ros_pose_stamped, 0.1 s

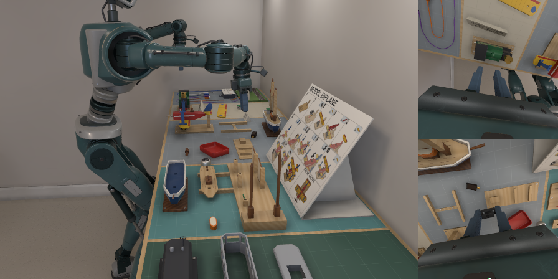R 479 -210 144, 6 -5 -100, -24 -97 3, 31. L 383 345 234, 0 1 -100, -30 -95 -1, 26. Base. Camera -113 -1417 500, 32 88 -34, 94 -35 -2
right_pose: {position: {x: 0.4789, y: -0.2103, z: 0.1435}, orientation: {x: 0.992, y: -0.121, z: 0.034, w: 0.019}}
right_gripper: {position: 0.0314}
left_pose: {position: {x: 0.3826, y: 0.3450, z: 0.2338}, orientation: {x: -0.988, y: 0.153, z: -0.001, w: 0.003}}
left_gripper: {position: 0.0259}
base: {forward: 0.0000, left: 0.0000, turn_left: 0.000}

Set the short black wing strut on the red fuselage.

right_pose: {position: {x: 0.4458, y: -0.1704, z: 0.1485}, orientation: {x: 1.000, y: 0.009, z: 0.025, w: 0.001}}
right_gripper: {position: 0.0248}
left_pose: {position: {x: 0.3825, y: 0.3451, z: 0.2336}, orientation: {x: -0.988, y: 0.153, z: -0.001, w: 0.003}}
